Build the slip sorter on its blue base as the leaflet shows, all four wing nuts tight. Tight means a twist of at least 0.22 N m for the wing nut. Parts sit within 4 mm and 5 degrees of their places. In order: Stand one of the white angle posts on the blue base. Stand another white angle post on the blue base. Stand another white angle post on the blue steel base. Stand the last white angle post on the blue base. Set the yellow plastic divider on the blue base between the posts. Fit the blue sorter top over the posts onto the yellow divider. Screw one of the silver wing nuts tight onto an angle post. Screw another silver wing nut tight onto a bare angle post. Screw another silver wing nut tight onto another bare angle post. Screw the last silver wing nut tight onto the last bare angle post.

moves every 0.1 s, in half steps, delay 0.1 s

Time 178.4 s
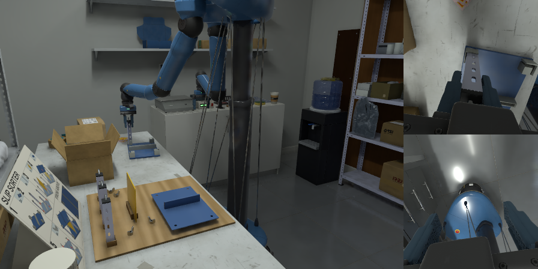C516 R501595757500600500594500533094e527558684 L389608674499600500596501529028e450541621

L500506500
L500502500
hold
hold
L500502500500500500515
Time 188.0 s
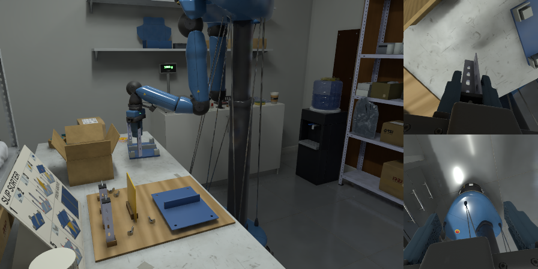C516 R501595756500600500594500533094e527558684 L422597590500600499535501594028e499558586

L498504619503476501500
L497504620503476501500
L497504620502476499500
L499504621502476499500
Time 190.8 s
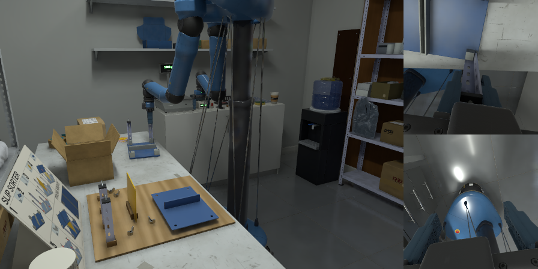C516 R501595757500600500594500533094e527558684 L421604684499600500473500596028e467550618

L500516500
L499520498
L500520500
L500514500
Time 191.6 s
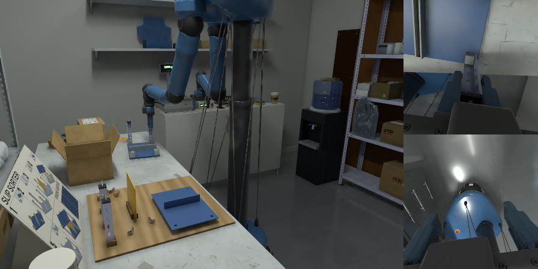C516 R502595756500600500594500533094e527558684 L421610684499600500473500596028e467550618

hold
L500502500500500500515
hold
hold
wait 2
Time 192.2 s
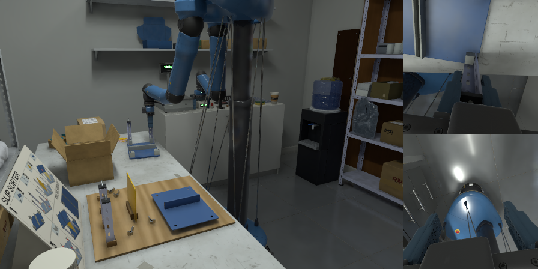C516 R502595756500600500594500533094e527558684 L421610684499600500473500596030e467550618

hold
L500486500
L500462500
L500444500
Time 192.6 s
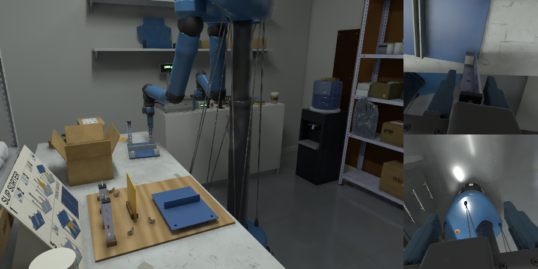C516 R501595757500600500594500533094e527558684 L421609684499600500473500596043e467550618

L500434500
L498430492500500500510
L497430479500502500500
L494446456499504498500
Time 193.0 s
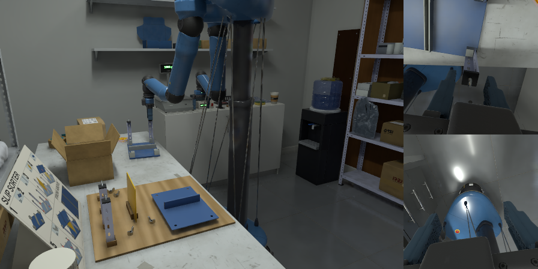C516 R501595757500600500594500533094e527558684 L420595683499600500473499596043e467549619

L490474425499506498500
L486498400499506498500
L486510385499508498500
L485514378499510498500
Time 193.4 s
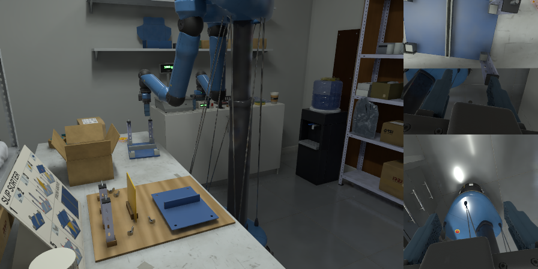C516 R501596757500600500594500533094e527558684 L418588668500600500477499597053e469553610

L485514378498510501500
L484512381498508501500
L485510383497508499500
L487510397497508499500
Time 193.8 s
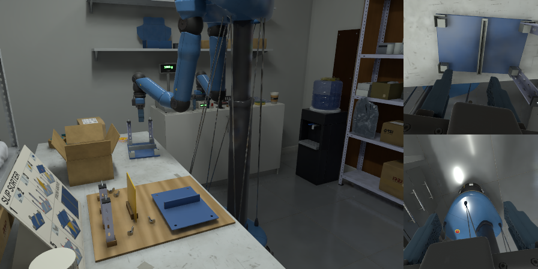C516 R501595756500600500594500533094e527558684 L415591642500600501484499599053e476557596

L491508422498506501500
L494504452500504500500
L497502479
hold
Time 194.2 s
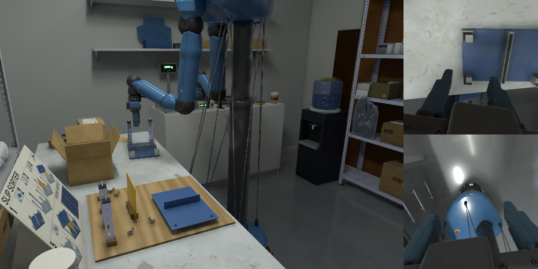C516 R501595756500600500594500533094e527558684 L413592624500600501489499599053e481558590

hold
hold
B499502504
B494509515
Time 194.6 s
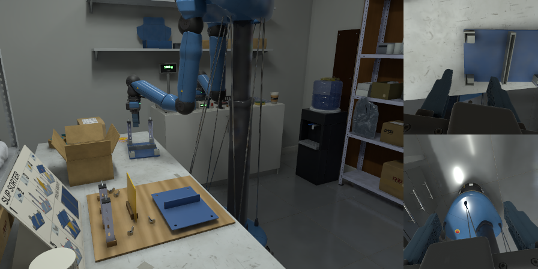C516 R501595757500600500594500533094e527558684 L413592624500600500489500599053e481558590

B487518531
L501498493500500500500 B481527545
B477532555
B475535560
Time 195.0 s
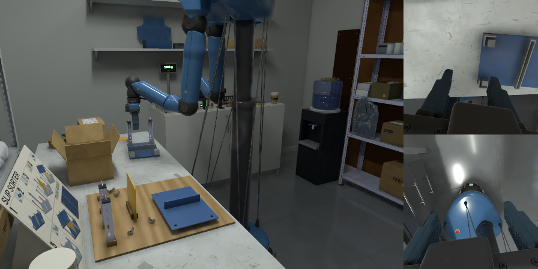C516 R493596747500600499591500541094e524558675 L416592607500600499480501598053e487558578

B475535559
B478531554
B482525544
B488517531
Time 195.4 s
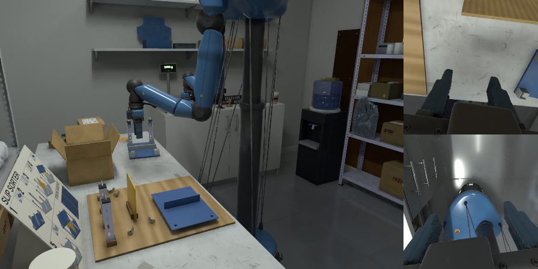C516 R479595719500600501583500556094e522558657 L428592568500600500463500593053e503558555

B494508515
hold
hold
hold
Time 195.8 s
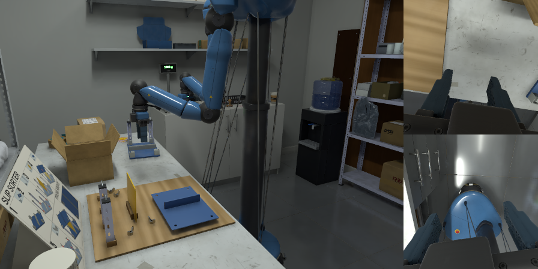C516 R476595711500600501579500561094e523558651 L434592557500600500458500591053e509558548

hold
hold
L500498472
L495498446
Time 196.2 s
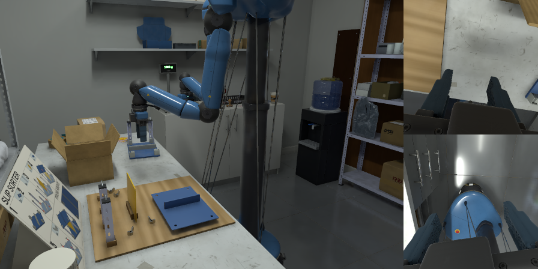C516 R475595712500600500579500561094e522558651 L433592558500600500458500591053e509558548

L489500419
L484500399
L485498389
L484496385
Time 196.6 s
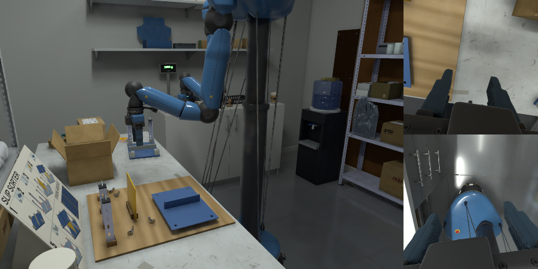C516 R476596712500600500579500561094e523558651 L431592541500600500458500591053e507558546

L486498383
L486498383
L484496385
L484496385498502500500
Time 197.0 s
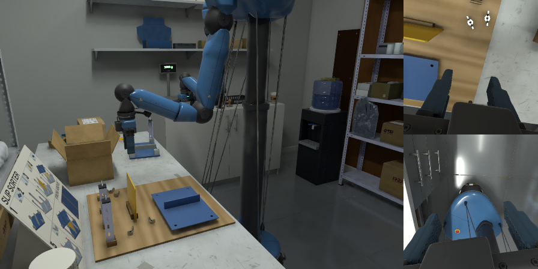C516 R476595712500600500579500561094e522558651 L428592516500600501458499591053e500556541

L484498383
L484498383
L484496383
L484496385
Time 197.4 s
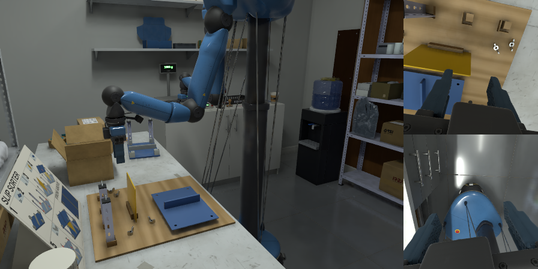C516 R476595712500600500579500561094e523558651 L425592491501600501459499591053e491553530

L485498389
L486496395
L488496415
L492498441
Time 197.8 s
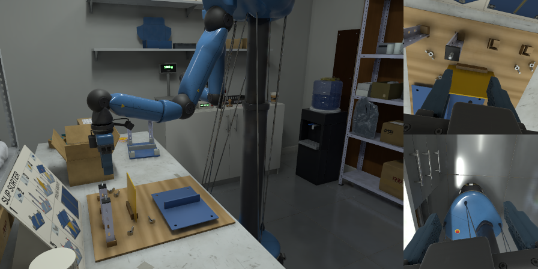C516 R476595712500600500579500561094e523558651 L422591466501600501459500591053e482545517

L494498471
hold
hold
hold
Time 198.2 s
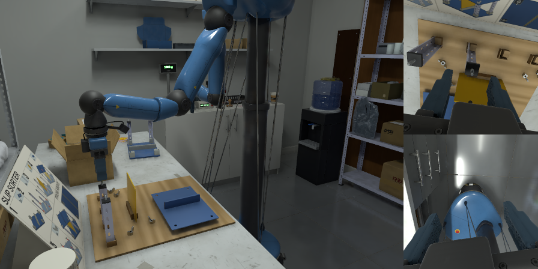C516 R476595712500600500579500561094e523558651 L421591458500600500459500591053e479542512

hold
hold
L500528500
L498556500
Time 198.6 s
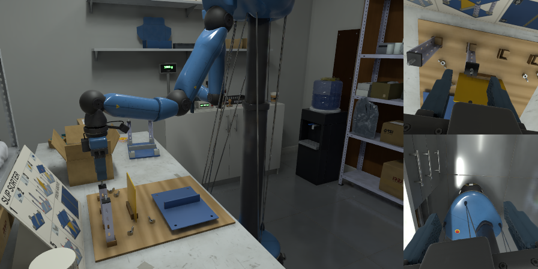C516 R476595712500600500579500561094e523558651 L421591458500600500459500591053e479542512

L498570502
L498568502
L500558500
L502542500
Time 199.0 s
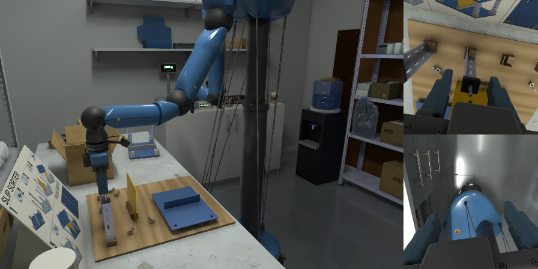C516 R476595712500600500579500561094e523558651 L421605458501600500459500591053e479542512

L502522500
L500506500
hold
L500498500500500500460
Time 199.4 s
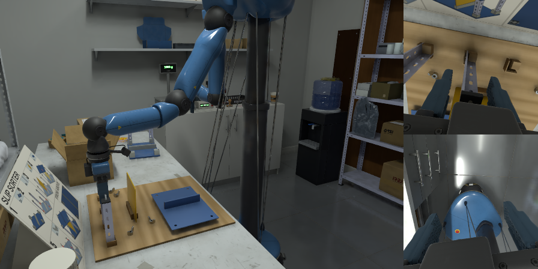C516 R476595712500600500579500561094e523558651 L421611458500600500459500591053e479542512

L500500500500500500460
L500500500500500500460
hold
L500500500500500500460
hold
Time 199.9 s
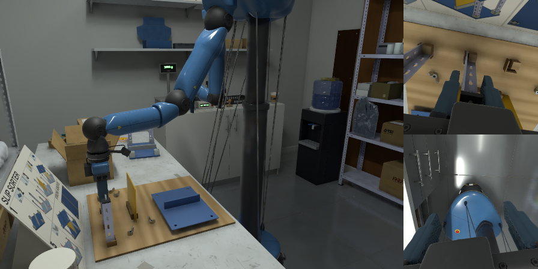C516 R476595712500600500579500561094e523558651 L421611458500600500459500591028e479542512

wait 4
L502500500
hold
hold
L502476500
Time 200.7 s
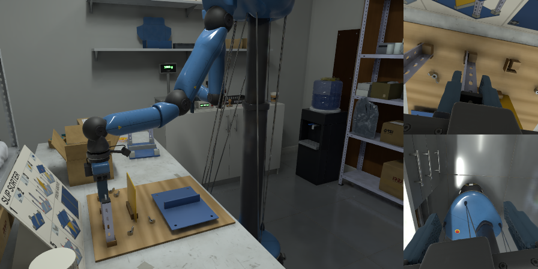C516 R476595712500600500579500561094e523558651 L421611458500600500459500591028e479542512

L502452500
L500438502
L499436510500502500500
L494446533500510500500
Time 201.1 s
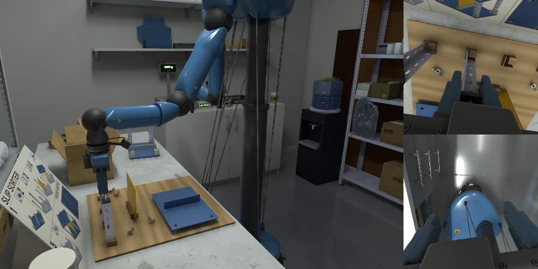C516 R475595712500600500579500561094e523558651 L421603458500600500459500591028e480543512

L492460560500518500500
L488480586500524500500
L486498603500530500500
L487504613502532500500
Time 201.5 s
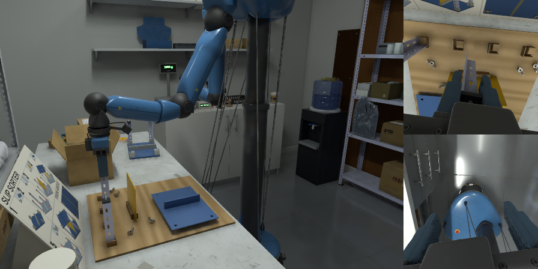C516 R476595712500600500579500561094e523558651 L419594471500600500470500595028e482546519

L489504614502534500500
L493504614500534500500
L500504615500534500500
L507504614502534500500
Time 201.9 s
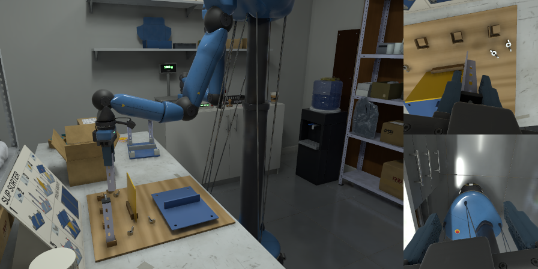C516 R475595712500600500579500561094e523558651 L417595496500600499495501600028e487551531

L515504613502534500500
L522502614502534500500
L526502614500534500500
L527504611500534500500
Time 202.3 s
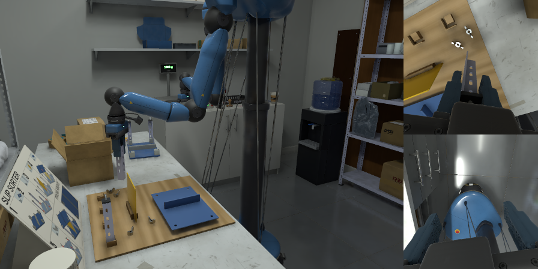C516 R475595712500600500579500561094e523558651 L419596521500600500522500598028e495555541

L525504612502534500500
L517504613502534500500
L509504614502534500500
L499504615502534500500
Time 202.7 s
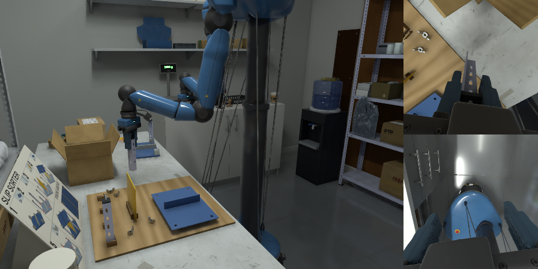C516 R476595712500600500579500561094e523558651 L425597546500600499546501589028e502557547

L491504614502534500500
L481504614502534500500
L473504613500534500500
L467504611500534500500
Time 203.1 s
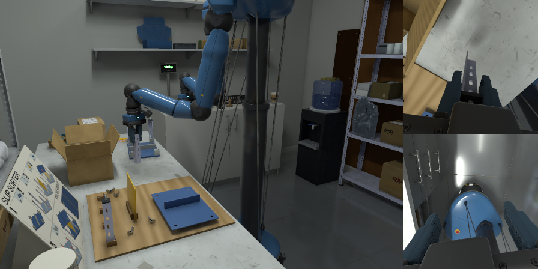C516 R476595712500600500579500561094e523558651 L423598571500600500568500574028e499556552

L460504610502534500500
L457502611502534500500
L456502609502534500500
L458502607502534502500
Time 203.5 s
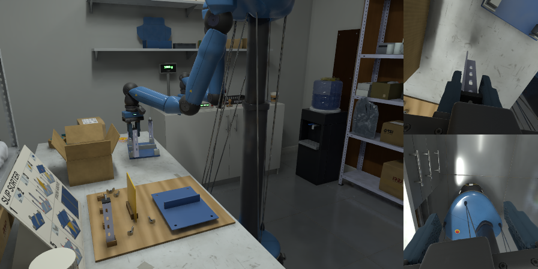C516 R476595712500600500579500561094e523558651 L415599596501600499585500553028e486551562

L459502602502532502500
L467500583500524502500
L478498558500516500500
L488498528502510500500
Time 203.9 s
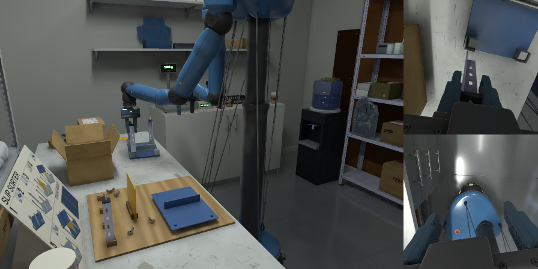C516 R475595712500600500579500561094e523558651 L407600617500600499595500533028e475543575

L495496509
hold
L500498498
hold
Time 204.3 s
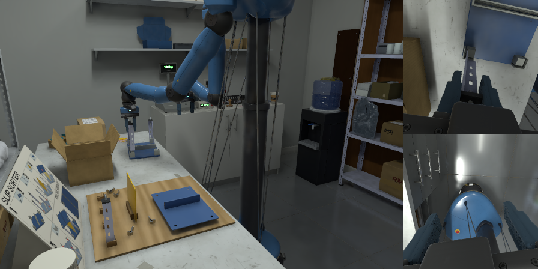C516 R476595712500600500579500561094e523558651 L406600621500600500596499528028e472540577

hold
L498498500
L498498500
hold
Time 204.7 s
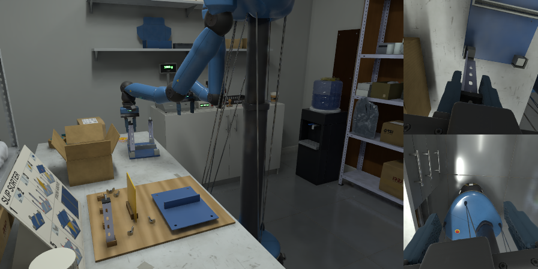C516 R476595712500600500579500561094e523558651 L406600621501600500596499528028e472540577

hold
L498502500
L498504500498500502500
L498506500
L498506502
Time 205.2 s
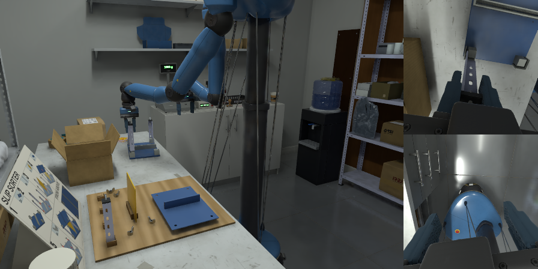C516 R476595712500600500579500561094e523558651 L405601621500600500596500528028e472540577

L500504500
L500504500
L500506500
L500506500
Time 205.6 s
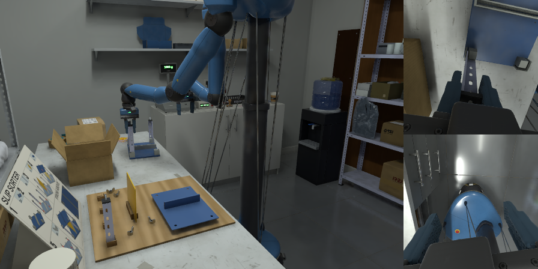C516 R476595712500600500579500561094e523558651 L405602621500600499596501528028e472540577

L500510500
L500514500
L500516498
L500518498
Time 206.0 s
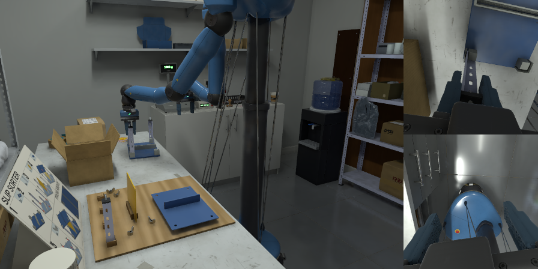C516 R476595712500600500579500561094e523558651 L405605621500600499596500528028e472539578

L500518500
L500516500
L500510500
L500506500
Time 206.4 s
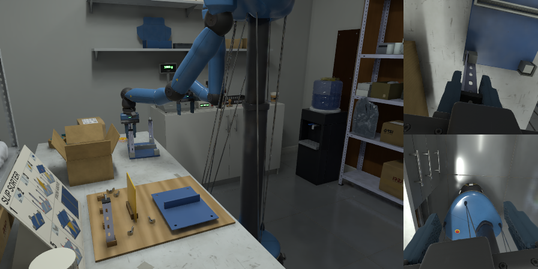C516 R476595712500600500579500561094e523558651 L405609621500600499596500528028e471539578

L500502500
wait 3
L500502500500500500515
hold
hold
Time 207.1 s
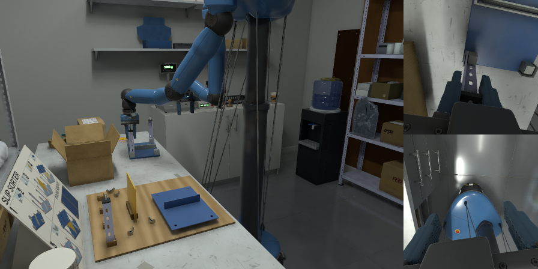C516 R476595712500600500579500561094e523558651 L405610621500600500596500529028e471539578

hold
hold
hold
L500494500
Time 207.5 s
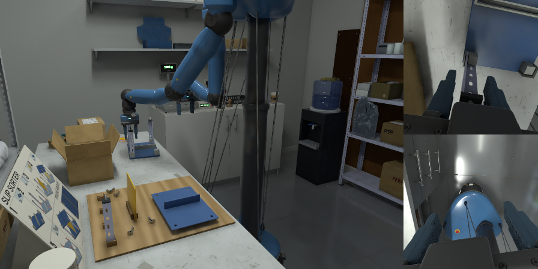C516 R475595712500600500579500561094e523558651 L405610621500600499596500528043e471539578

L500474498
L500450498
L500436500
L502432500500500500509
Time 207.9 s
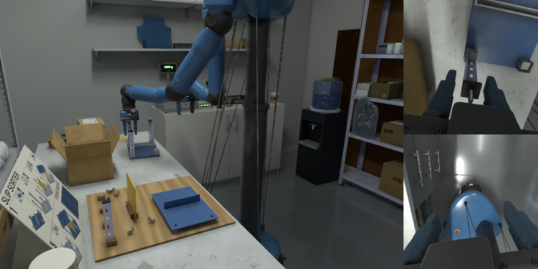C516 R476595712500600500579500561094e523558651 L405603621500600500596501529043e472540577

L505430493500498500500
L508434483500494500500
L516458455500488498500
L527484430500482498500
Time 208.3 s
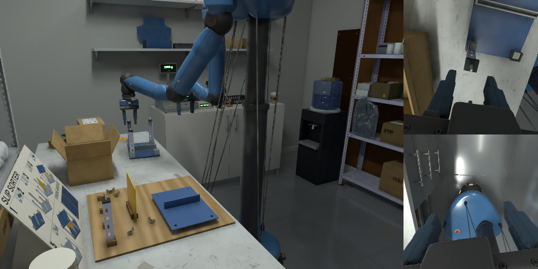C516 R476595712500600500579500561094e523558651 L406588618499600500595501532046e473541576

L536500408500476498500
L540508396500470500500
L542510391498470500500
L544510391498470498500
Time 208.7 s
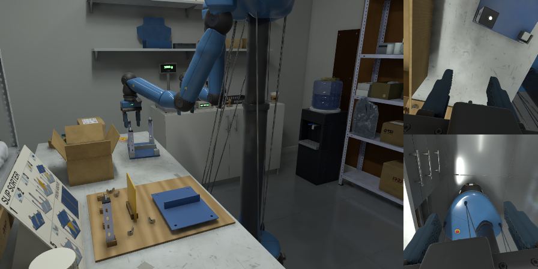C516 R475595712500600500579500561094e522558651 L414588597499600500587501549052e482549565

L544510391500470498500
L544512391500470498500
L541512389500470500500
L542510391498470500500
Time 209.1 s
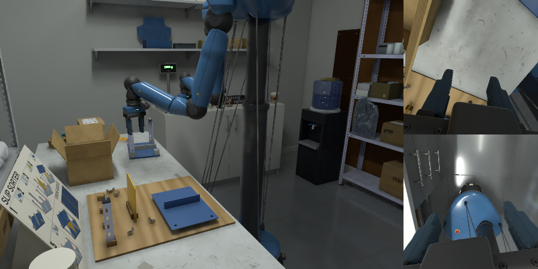C516 R476595712500600500579500561094e523558651 L424590574500600500573500568052e495555554

L539508402498472498500
L533508413500476498500
L517506417500478500500
L505502417498478500500
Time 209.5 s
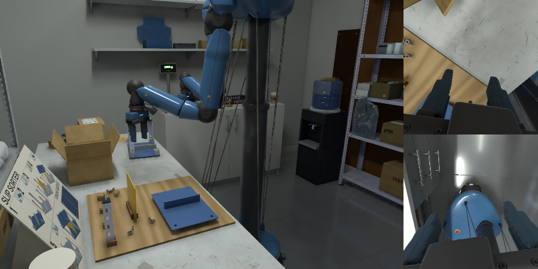C516 R476595712500600500579500561094e523558651 L432592553500600501558499581052e507558548

L499500405498476500500
L497500389498472500500
L498500383498470498500
L498498381498470498500
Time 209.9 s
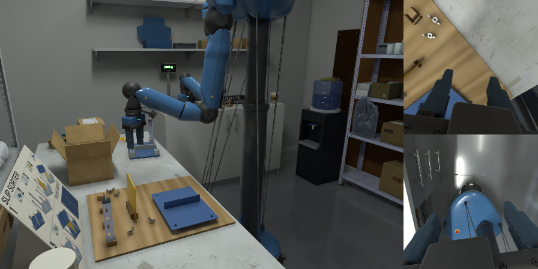C516 R476595712500600500579500561094e523558651 L432592531500600500541500591052e507558545

L498498383498470500500
L498498383498470500500
L498498381498470500500
L498498381498470500500
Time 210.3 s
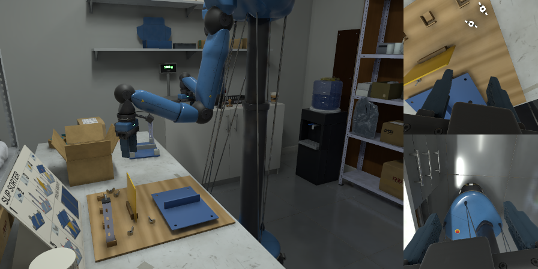C516 R476595712500600500579500561094e522558651 L432591505500600500519500598052e501556539

L498500381500470500500
L498500381500470500500
L498498381498470500500
L496496381498470500500
